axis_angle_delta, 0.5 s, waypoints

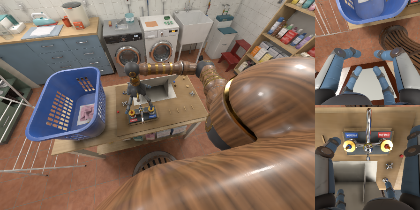R 564 -125 992, 0 0 -100, 87 50 0, 195, tips 0 -110 179, 142 0 161, 0 110 179, -140 0 163. L 385 480 1306, 0 0 -100, 34 -94 0, 60, tips 0 40 178, 40 0 178, 0 -40 179, -40 0 178. Base. Head -28 58. Camera 96 -30 1657, 46 -25 -85, -47 -88 0

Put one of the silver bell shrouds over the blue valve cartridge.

right position: -2.3 2.5 2.1; gripper: 16.9; thumb: 0.0 1.7 0.0; index: 0.4 0.0 -0.3; middle: 0.0 -1.6 -0.1; ring: -0.6 0.0 -0.6
left position: 0.0 -0.1 0.0; rotation: 0.46 0.24 -0.86 0.6; gripper: 6.0; thumb: 0.0 0.0 0.0; index: 0.0 0.0 0.0; middle: 0.0 -0.1 0.0; ring: 0.0 0.0 0.0
base: 0.0 0.0 0.0
